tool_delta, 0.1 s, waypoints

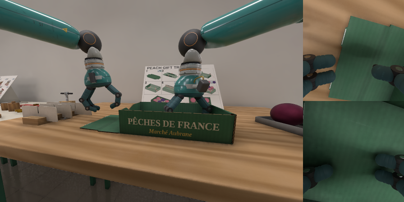R 110 109 302, -1 100 0, -99 -1 -13, 54, tips 0 -35 133, 12 36 136, -12 36 136. L -176 77 374, 14 99 6, 99 -14 4, 44, tips 0 31 129, 12 -30 131, -12 -30 131. Base. Camera 117, 0 12 99, 100 0 0

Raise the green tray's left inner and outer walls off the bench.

R500500514502501500508t500499500i500506503m500507503 L504489532502501500499t500500500i500500500m500500500 B500500500
